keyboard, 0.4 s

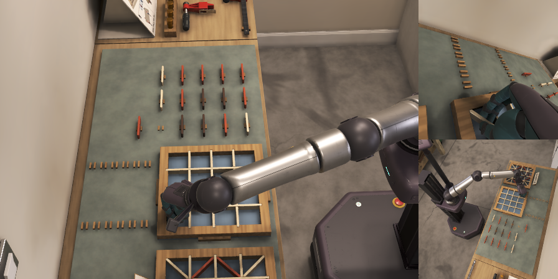R -102 1214 768, -1 100 3, -72 -3 69, 1, tips 15 38 123, 23 54 125, 6 54 124, -10 43 56, -22 42 51. Base. Camera 1254, -1 77 64, 100 2 0

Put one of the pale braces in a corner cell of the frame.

> f1 x1 thumb 0 -3 2 index 0 1 1 middle 0 1 2
